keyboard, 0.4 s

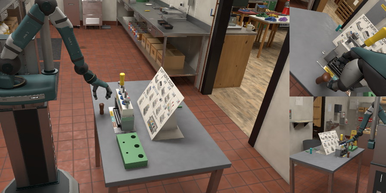R -210 743 1293, 0 100 0, 93 1 38, 50, tips 15 15 124, 21 79 125, 4 80 125. Base. Camera 1714, 4 49 87, 100 -7 0

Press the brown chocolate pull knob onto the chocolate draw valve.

> a1 f6
